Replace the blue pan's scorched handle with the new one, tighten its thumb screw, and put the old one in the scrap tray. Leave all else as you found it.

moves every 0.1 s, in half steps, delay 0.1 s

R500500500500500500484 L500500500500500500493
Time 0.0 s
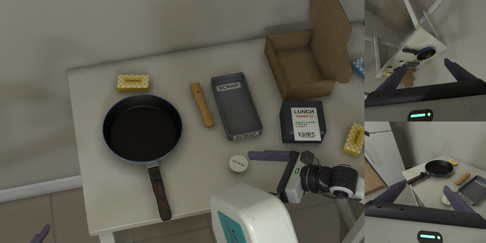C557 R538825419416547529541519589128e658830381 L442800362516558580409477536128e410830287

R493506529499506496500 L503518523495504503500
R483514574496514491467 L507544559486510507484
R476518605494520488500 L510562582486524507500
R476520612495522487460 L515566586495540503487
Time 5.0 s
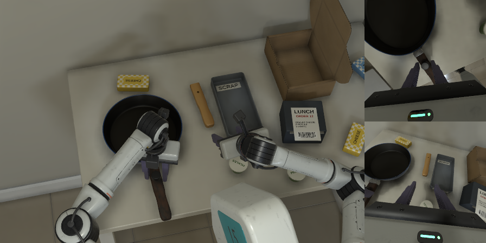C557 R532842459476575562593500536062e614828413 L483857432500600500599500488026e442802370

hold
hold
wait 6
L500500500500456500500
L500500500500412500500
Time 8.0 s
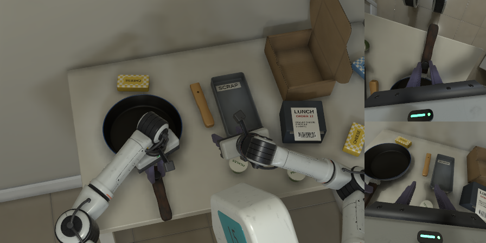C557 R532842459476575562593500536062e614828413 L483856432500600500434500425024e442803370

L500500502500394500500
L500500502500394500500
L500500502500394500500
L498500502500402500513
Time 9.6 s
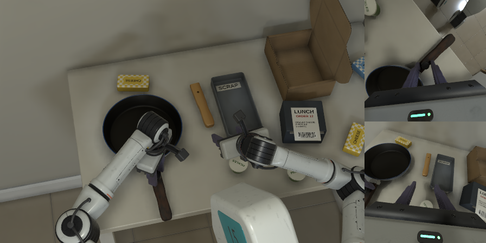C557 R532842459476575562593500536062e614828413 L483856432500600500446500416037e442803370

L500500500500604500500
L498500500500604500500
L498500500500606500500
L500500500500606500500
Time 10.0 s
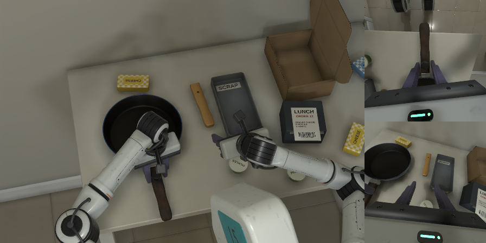C557 R532842459476575562593500536062e614828413 L483856432500600500402500480037e442802370

L500500500500606500500
L500500500500606500500
L500500500500604500500
L500500500500604500500
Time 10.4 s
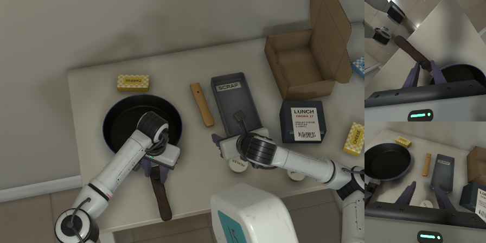C557 R532842459476575562593500536062e614828413 L483856432500600500417500556037e442802370

L500500500500606500500
L500498500500606500500
L500498500498606500500
L500500500498604500500
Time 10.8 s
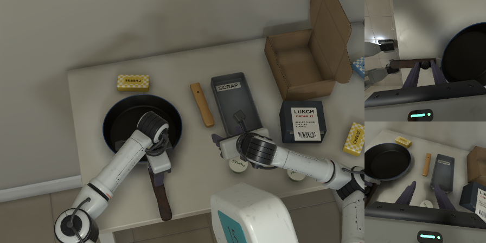C557 R532842459476575562593500536062e614828413 L483856432500600500483500598037e442802370

L502502500500604500500
L500500500500606500500
L500500500500606500500
L500500500500606500500
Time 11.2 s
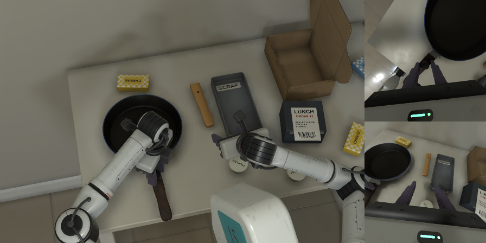C557 R532842459476575562593500536062e614828413 L483856432500600500558500581037e442801370

L500500500500606500500
L500500500500604500500
L500500500500604500500
L500500500500598500500
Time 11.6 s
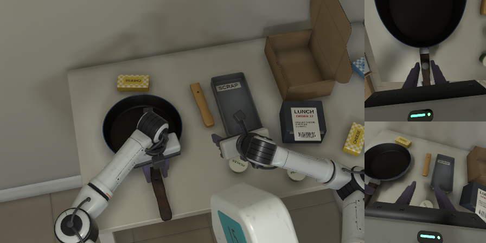C557 R532842459476575562593500536062e614828413 L483856432500600500599500516037e442801370

L500500500500562500500
hold
hold
L500500500500500500463
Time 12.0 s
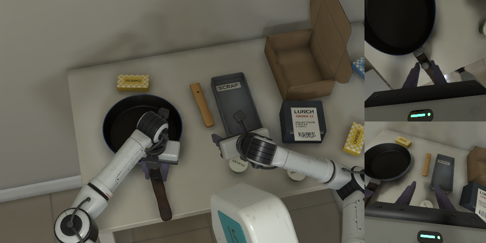C557 R532842459476575562593500536062e614828413 L483856432500600500599500488037e441801370

hold
hold
hold
hold
hold
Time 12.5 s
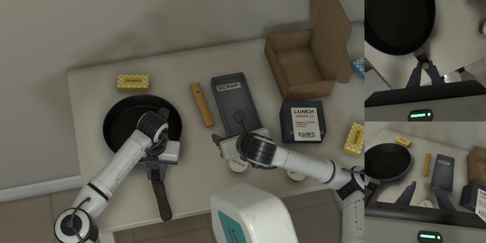C557 R532842459476575562593500536062e614828413 L483856432500600500599500488024e441801370

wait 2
L500500500500456500500
L500500500500410500500
L500500500500396500500
L500500500500396500500
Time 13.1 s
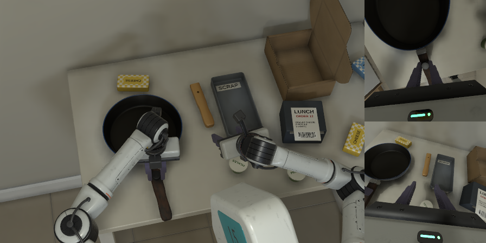C557 R532842459476575562593500536062e614828413 L483856432500600500595500530024e442801370

L500500500500394500500
L500500500500394500500
L500500500500394500500
L500500500500394500500
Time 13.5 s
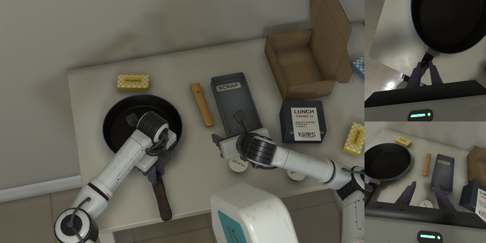C557 R532842459476575562593500536062e614828413 L483856432500600500545500589024e442801370

L500500500500394500500
L500500500500396500500
L500500502500396500500
L500500502500394500500
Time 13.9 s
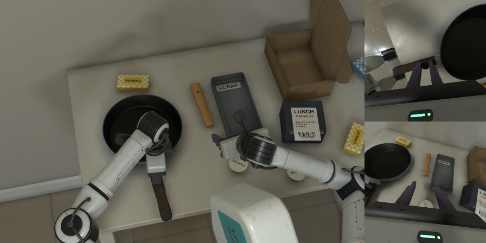C557 R532842459476575562593500536062e614828413 L483856432500600500468500595024e442801370

L500500500500394500500
L500500500500394500500
L500500500500394500500
L500500500500394500500
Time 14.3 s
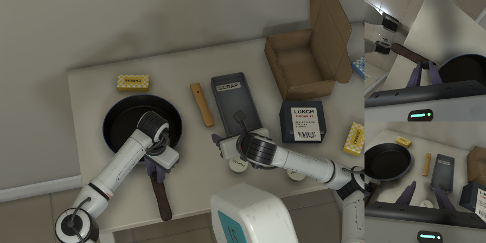C557 R532842459476575562593500536062e614828413 L483856432500600500410500543024e442802370

L500500500500394500500
L500500500500394500500
L500500500500396500500
L500500500500396500500
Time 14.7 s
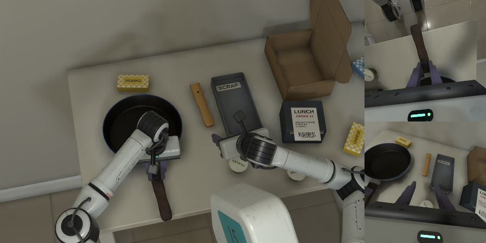C557 R532842459476575562593500536062e614828413 L483856432500600500406500465024e442802370

L500500500500394500500
L500500500500394500500
L500500500500394500500
L500500500500394500500
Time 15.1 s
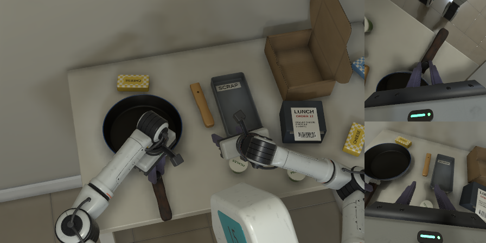C557 R532842459476575562593500536062e614828413 L483856432500600500459500409024e442802370

L500500500500394500500
L500500500500402500513e500508500
L500500500500440500500
L500500500500478500500
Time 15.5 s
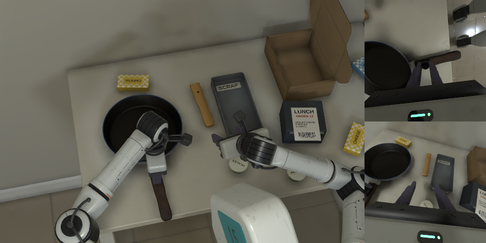C557 R532842459476575562593500536062e614828413 L483856432500600500531500405024e442803370

hold
hold
hold
L500500500500508500500
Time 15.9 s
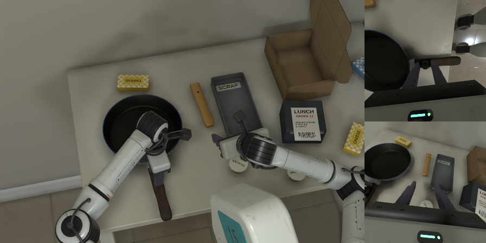C557 R532842459476575562593500536062e614828413 L483856432500600500535500406037e442803370

L500500500500546500500
L500500500500584500500
L500500500500602500500
L500500500500606500500
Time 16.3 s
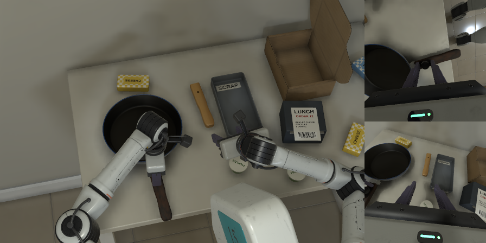C557 R532842459476575562593500536062e614828413 L483856432500600500493500400037e442803370

L500500500500606500500
L500500500500604500500
L500500500500604500500
L500500500500606500500
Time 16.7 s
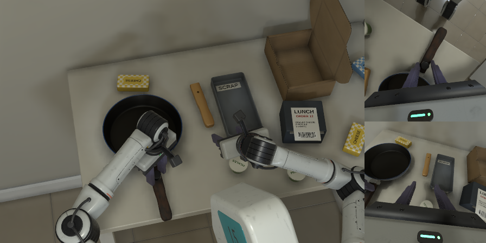C557 R532842459476575562593500536062e614828413 L483856432500600500424500435037e442802370

L500500502500606500500
L500500502500606500500
L500500500500606500500
L500500500500604498500
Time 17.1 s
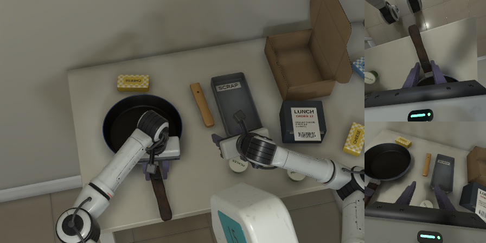C557 R532842459476575562593500536062e614828413 L483856432500600500401500510037e442802370

L500500500500604498500
L500500500500606500500
L500500500500606500500
L500500500500604500500
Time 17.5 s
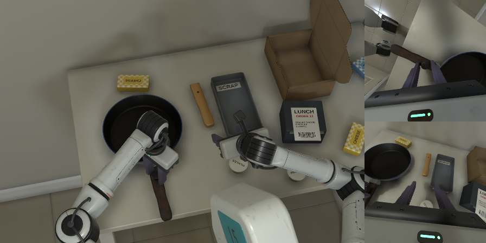C557 R532842459476575562593500536062e614828413 L483856432500600500438500578037e442802370

L500500500500604500500
L500500500500606500500
L500500500500606500500
L500500500500606500500
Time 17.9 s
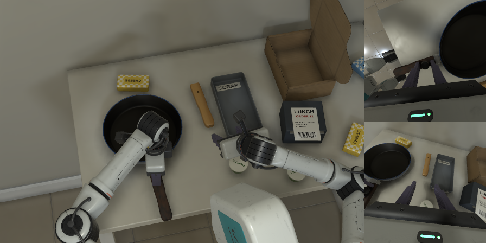C557 R532842459476575562593500536062e614828413 L483856432500600500512500599037e442801370

L500500500498606500500
L500500500498604500500
L500500500500604500500
L500500500500606500500
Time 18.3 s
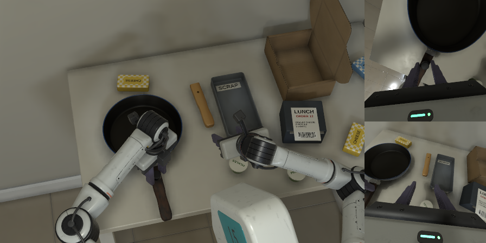C557 R532842459476575562593500536062e614828413 L483856432500600500579500561037e442801370

L500500500500606500500
L500500500500598500500
L498500500500560500500
L500500500500522500500
